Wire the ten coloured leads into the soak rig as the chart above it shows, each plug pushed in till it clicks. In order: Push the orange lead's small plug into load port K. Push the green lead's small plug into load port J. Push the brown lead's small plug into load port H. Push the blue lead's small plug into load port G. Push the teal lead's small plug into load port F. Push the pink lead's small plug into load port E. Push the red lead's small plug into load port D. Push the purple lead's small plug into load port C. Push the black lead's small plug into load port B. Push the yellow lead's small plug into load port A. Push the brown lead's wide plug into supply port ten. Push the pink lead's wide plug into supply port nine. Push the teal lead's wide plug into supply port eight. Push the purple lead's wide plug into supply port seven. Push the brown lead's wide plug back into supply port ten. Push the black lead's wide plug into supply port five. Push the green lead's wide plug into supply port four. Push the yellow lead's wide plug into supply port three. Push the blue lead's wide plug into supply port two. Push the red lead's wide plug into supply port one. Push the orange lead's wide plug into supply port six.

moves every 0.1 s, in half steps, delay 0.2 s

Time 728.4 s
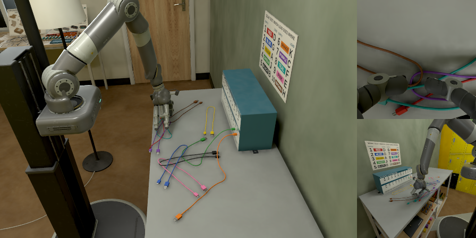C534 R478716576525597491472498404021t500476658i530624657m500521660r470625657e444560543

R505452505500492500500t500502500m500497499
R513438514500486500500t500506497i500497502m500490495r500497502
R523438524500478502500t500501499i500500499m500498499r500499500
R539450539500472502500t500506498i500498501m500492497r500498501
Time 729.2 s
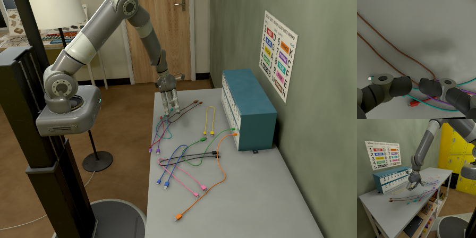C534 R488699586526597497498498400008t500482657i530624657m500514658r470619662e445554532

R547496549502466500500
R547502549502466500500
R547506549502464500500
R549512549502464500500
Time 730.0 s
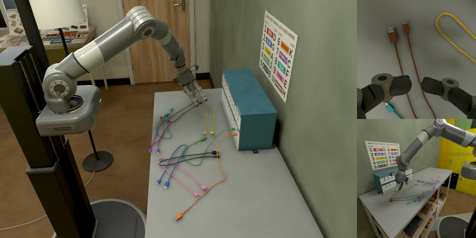C534 R509701609523597511551498414012t500481658i530624658m500517660r470625657e462574528

R520558518502484498500
R506550511502490498500
R501540506502494498500
R500524502
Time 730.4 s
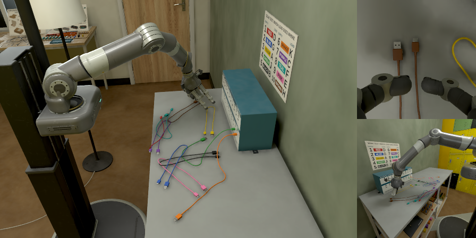C534 R516713616520597514565498424012t500481658i530624658m500517660r470625657e468590530

R500508500502500500500
hold
hold
R498478502
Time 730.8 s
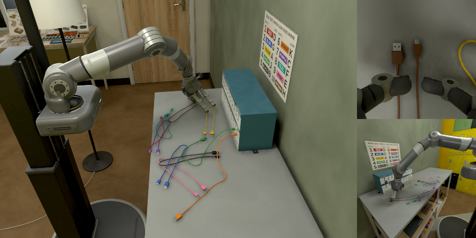C534 R516717616520597516566498425012t500481658i530624658m500517660r470625657e469594531

R498458509502500500500
R494446522504500499500
R492448539508500500500
R487462562512500499500
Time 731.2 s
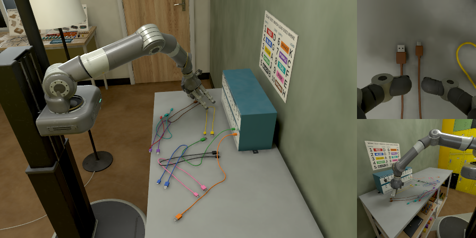C534 R516711618521596517566499425012t500481658i530624658m500517660r470625657e468591530

R482474580514500499500
R480490586516500499500
R481504584518500498500e488518539
R485520571516502499500
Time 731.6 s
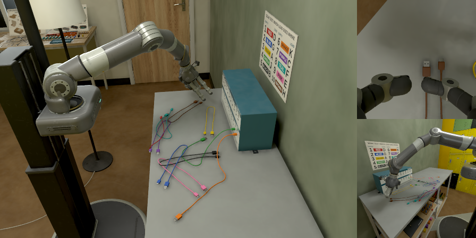C534 R513703633521594526566505425012t500481658i530624658m500517660r470625657e466589533

R488530560512502499500
R492538541508500500500
R495540524506500499500
R498536511
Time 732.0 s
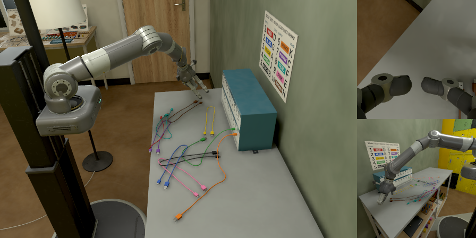C534 R509708648521591535566513426012t500481658i530624658m500517660r470625657e464596542

R499530504
R500520500502492500500
R502512498502486500500
R515506493
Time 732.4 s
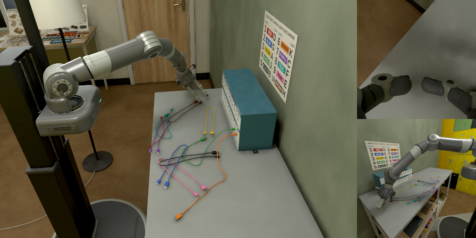C534 R509715651522591536566514426012t500481658i530624658m500517660r470625656e464602545

R527506490r500498502
R530504489r500497503
R528504488
R530504487r500497503
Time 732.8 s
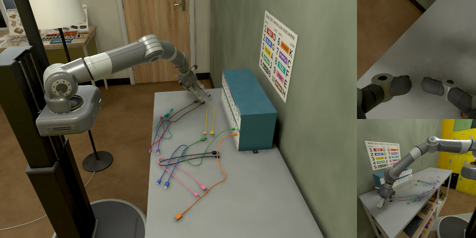C534 R512716649520591537570513430012t500481658i530624658m500517660r470627655e465605543

R528502488r500497503
R518492490502506502500
R509478492502512502500
R503462487500512502500
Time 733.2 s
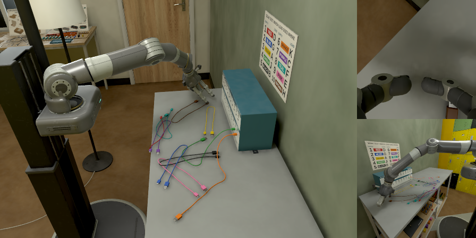C534 R518715647521591537569513429012t500481658i530624658m500517660r470625657e467608542

R507452474496512501500r500501499
R510458453490514502500
R513466436486518503500
R516480425484524503500r500501499
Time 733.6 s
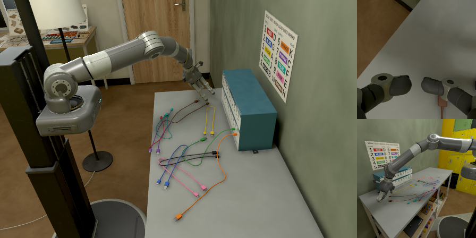C534 R519707643524591533562512422012t500481658i530624658m500517660r470623658e466600540

R519496418482526504500
R518514422483524506500
R516526433485520505500
R512540450489516504500
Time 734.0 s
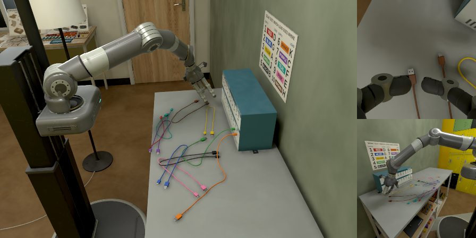C534 R523704625526595518546504411012t500481658i530624658m500517660r470624657e466591536

R507546468493510504500
R502544483494504501500
R501536494
R500520500
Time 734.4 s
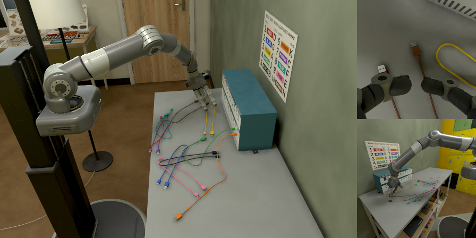C534 R525713616524597509537499407012t500481658i530624658m500517660r470625657e467594536

R500506500500502500500
hold
hold
R510504500501498496500t500501500m500499500
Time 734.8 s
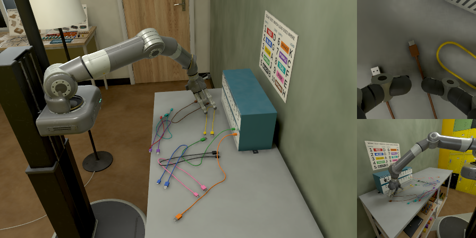C534 R525717615524597508536498407012t500481658i530624658m500517660r470625657e467597537

R521512502502496491500t500502499i500499500m500496498r500498502
R525516503502496491500t500501500i500501499m500499500r500500499
R524514505502496491500t500502499i500501499m500497499r500499501e496508511
R515516505501498494500t500501500i500505496m500501501r500501499
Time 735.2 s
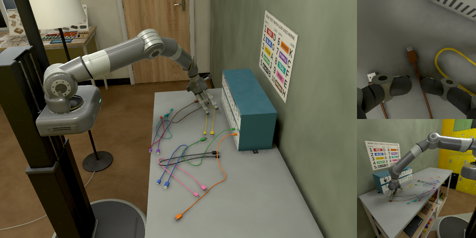C534 R528719616528596509538498407009t500482658i530622660m500515659r470624657e467598538

R507518505r500504496
R502516502i500503497r500503497
R502510502i500501499
R500506500
